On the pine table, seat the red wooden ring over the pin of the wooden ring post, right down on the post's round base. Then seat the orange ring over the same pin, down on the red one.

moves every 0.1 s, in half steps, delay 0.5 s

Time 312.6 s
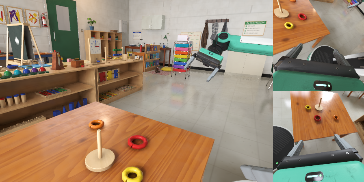C517 R572539432437568463427465559110e687505406 L565551306494561579592473528110e659531261

hold
R498502499
R486510494496502499500
R467524487491506497500e479518515 L502498499
R445542477486510494500e468524524
R424558464481512491500e452534529
R408568453478514490500e437542534 L500500500
R398574439479514487500e426544539
R392578426481514485500e415544543
R392576418485514484500e407540545
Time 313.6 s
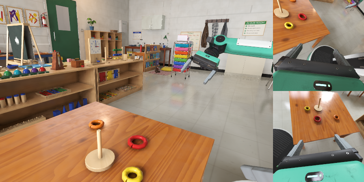C517 R566543430437567461429469563110e685507407 L565551306494561579592473528110e659532261

R397574416489512485500e403534544
R407570420493510485500e402526542
R420562428497508489500e406518541
R433554439500508492500e415510536
R448546453502506493500e426506531
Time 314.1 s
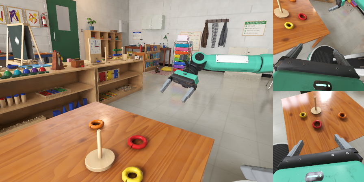C517 R539564413440567456435491576110e666519417 L565551306494561579592473528110e659532261

R460536466503504495500e439502527
R472526477503504497500e454500520
R484514488e472498513
R494504495e487500506
Re496500501
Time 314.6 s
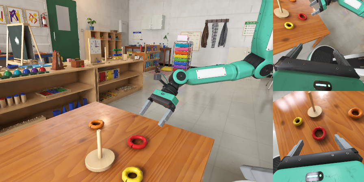C517 R516582394444571459442501581110e640525428 L565551306494561579592473528110e659531261

hold
hold
hold
hold
hold
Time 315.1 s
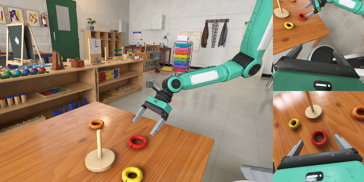C517 R510587390444573461443501582110e629525433 L565551306494561579592473528110e659531261

R504496499
hold
R502498499
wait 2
R492514494502512501500
R482528489502522501500e505528419
R479536485500528500500e506532388
R479538487500528500500e502528376
R486536489502520499500e496518397
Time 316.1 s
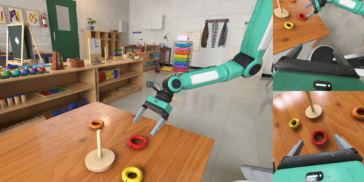C517 R510587390444573461443501582110e629525433 L565551306494561579592473528110e659531261

R489530493502512499500e490510426
R493522496e489504451
R495516497e491502471
R498508499
hold
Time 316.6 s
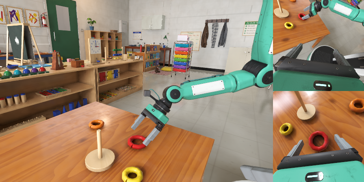C517 R506596387437573473461500592110e630531411 L565551306494561579592473528110e659531261

hold
R502498501500500500460
R502498499500500500460
R500498500500500500460
hold
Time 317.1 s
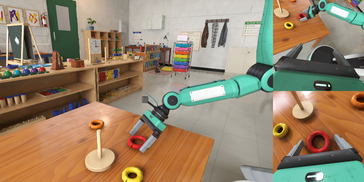C517 R504601386437574476464499593110e628533400 L565551306494561579592473528110e659531261

hold
hold
hold
hold
R500480500
R499460496
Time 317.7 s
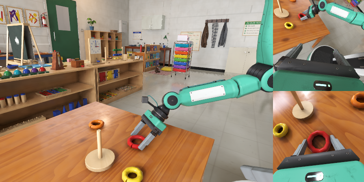C517 R504601386437574476464499593082e628533399 L565551306494561579592473528110e659531261

R493440490500496500500
R483426484501490502500
R472418475500484500500e473502521
R462418465500478500500
R454422458498476501500
R448430453498476501500
R440442447500476500500
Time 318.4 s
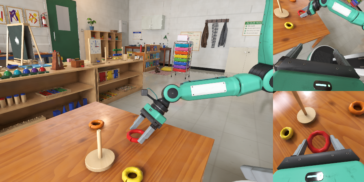C517 R502591384437574475462499593082e629533398 L565551306494561579592473528110e659531261

R435456444500478500500
R438472446500480500500e415490496
R445484450500484500500e425488493
R455492461498488501500e441488491
R467498473498492501500e457490490
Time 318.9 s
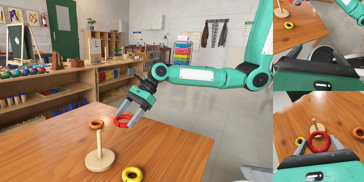C517 R490571373444574463444499583082e616533403 L565551306494561579592473528110e659531261

R483500486
hold
R502498499501500502500
hold
R502500499
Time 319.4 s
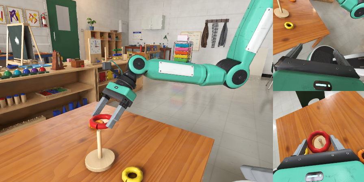C517 R474566361451574454432500573082e595530401 L565551306494561579592473528110e659532261

R500512500
R497526503
R497540503
R498554501
R502566499
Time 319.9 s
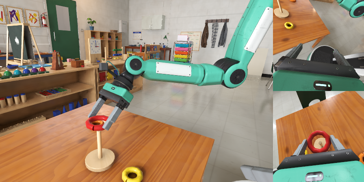C517 R473566359450573454431499573082e592530400 L565551306494561579592473528110e659532261

R502572499
R500566500e487496498
R501558502e485494500
R502550501e487496498
R502540499
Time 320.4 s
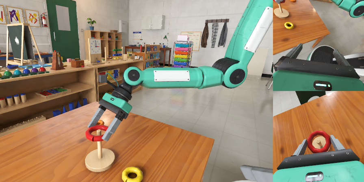C517 R472577360451573454431500572082e591530399 L565551306494561579592473528110e659532261

R502526499
R501516502
R502508501
hold
hold
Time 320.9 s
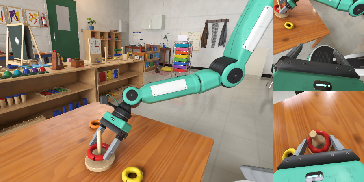C517 R472595360451573454431499572082e589529398 L565551306494561579592473528110e659531261

R500498500
hold
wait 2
R502498501500500500523
hold
hold
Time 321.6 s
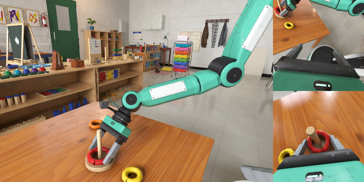C517 R472597360450573454431499573082e587528398 L565551306494561579592473528110e659532261

R502498499
hold
R508490506
R517478514
R520466525500502500500
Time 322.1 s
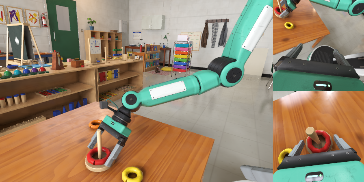C517 R472597360450573454431499573105e587528398 L565551306494561579592473528110e659532261

R520456538
R509460558500506500500
R496470583499514502500
R483482595499518502500
R476490599499520502500e494494535
R471492599499522502500
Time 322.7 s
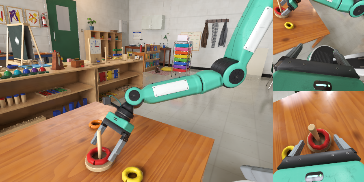C517 R475593363450574454432499573105e592530400 L565551306494561579592473528110e659532261

R471496597499522502500
R470498595499520502500
R470500595499520502500
R472498588499518502500
R477498576499516502500e478488525
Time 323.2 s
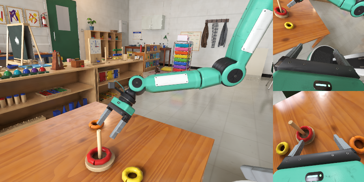C517 R472586385444572460442499581105e595530409 L565551306494561579592473528110e659531261

R483498560501510502500
R487498546501506502500
R492496528
hold
hold
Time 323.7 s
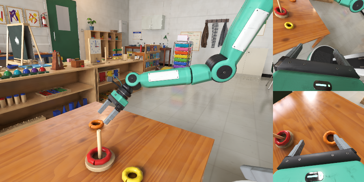C517 R464586411435570470458500591105e590527415 L565551306494561579592473528110e659531261

hold
R502498499
R499504498
R490518495
R483530491500502500500
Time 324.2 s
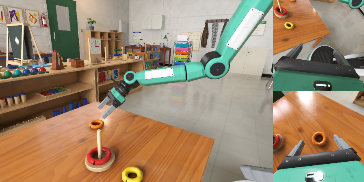C517 R461586422433570474463500593105e587525419 L565551306494561579592473528110e659531261

R480538489
R482540489502502499500
R485532492
R488526495
R491518497
R495512497
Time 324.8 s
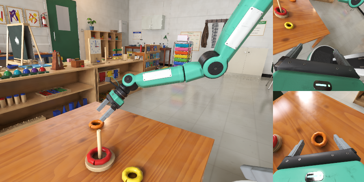C517 R458590421433570474464500593105e583524418 L565551306494561579592473528110e659531261

hold
hold
R502496499500500500460
R502498499500500500460
R502498499500500500460
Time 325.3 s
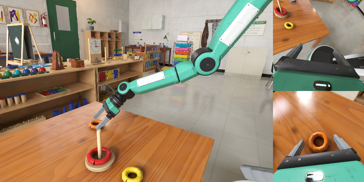C517 R454600419433570475465499594105e573521415 L565551306494561579592473528110e659531261

R502496499500500500479
hold
hold
R503480495
R505460488
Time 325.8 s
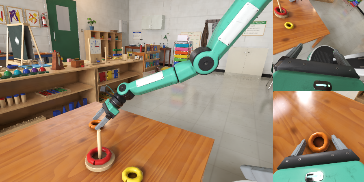C517 R454601419433570475465499594080e572520415 L565551306494561579592473528110e659531261

R510442472500496500500
R515430454500492500500
R521428437499488502500
R523432424499484502500e536514493
R525438417500482500500e527512494
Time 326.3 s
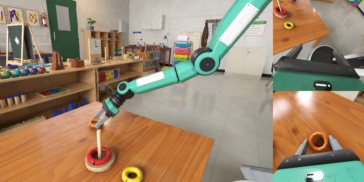C517 R454598419433570475465499594072e574521415 L565551306494561579592473528110e659531261

R528444414500480500500
R529450410498480501500
R531454409500480500500
R530460407500480500500
R530466405500480500500
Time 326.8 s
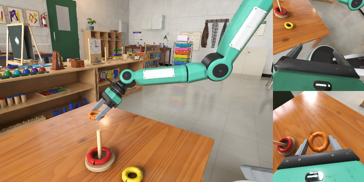C517 R459580403436570469455499589072e585526413 L565551306494561579592473528110e659531261

R528476412500482500500e504502480
R526486421498486501500e503502482
R521494437498490501500
R516498456500494500500
R510500476500496500500
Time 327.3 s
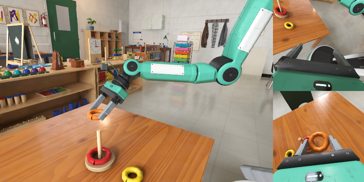C517 R467568377443570457439499580072e591529408 L565551306494561579592473528110e659532261

R504500493
hold
hold
hold
R501510502
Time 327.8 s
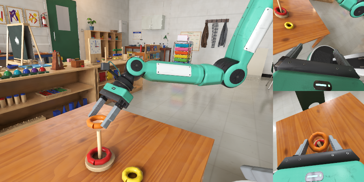C517 R472566360448570452432499573072e593530402 L565551306494561579592473528110e659531261

R501524502
R502536501
R501546502
R501556502
R502560499
R502558499
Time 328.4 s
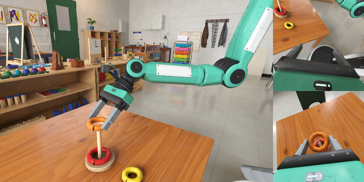C517 R472568360448570451431499573072e593530402 L565551306494561579592473528110e659531261

R502550499
R502540499e488496502
R500532500
R501524502
R502516501
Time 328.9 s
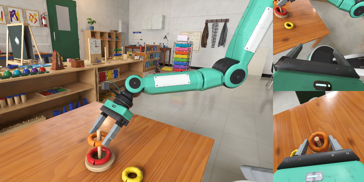C517 R472583360448570451431499573072e592530400 L565551306494561579592473528110e659531261

hold
hold
hold
R502502501500500500523
hold
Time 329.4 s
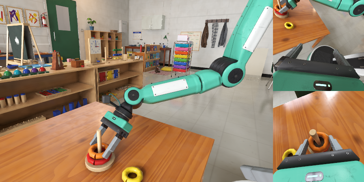C517 R472593360448570451431499573072e590529400 L565551306494561579592473528110e659531261

hold
hold
R506492505
R514480512
R526464523
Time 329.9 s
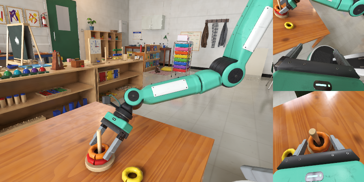C517 R472594360448570451431499573092e590529400 L565551306494561579592473528110e659531261

R535448531
R540436536
R541426538
R538422535
R531426528e529500533
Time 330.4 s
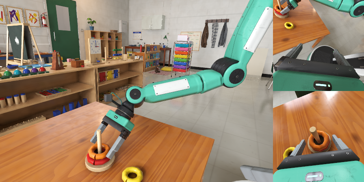C517 R474591362448570451431499573095e592530401 L565551306494561579592473528110e659531261

R525436522
R520448517
R511464509
R505484503
hold
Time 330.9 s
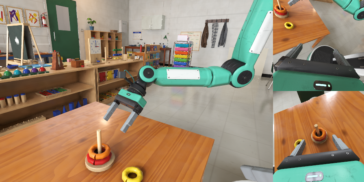C517 R484572372448570451431499573095e605531409 L565551306494561579592473528110e659531261

hold
hold
hold
hold
hold
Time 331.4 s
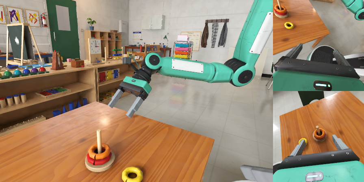C517 R488562375448570451431499573095e609531414 L565551306494561579592473528110e659531261

hold
hold
hold
hold
hold
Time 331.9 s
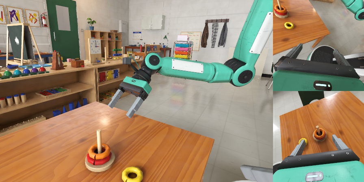C517 R488563375448570451431499573095e609531414 L565551306494561579592473528110e659531261

hold
hold
hold
hold
hold
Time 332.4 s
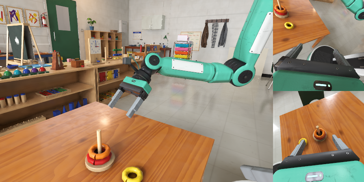C517 R488563375448570451431499573095e609531414 L565551306494561579592473528110e659531261

done
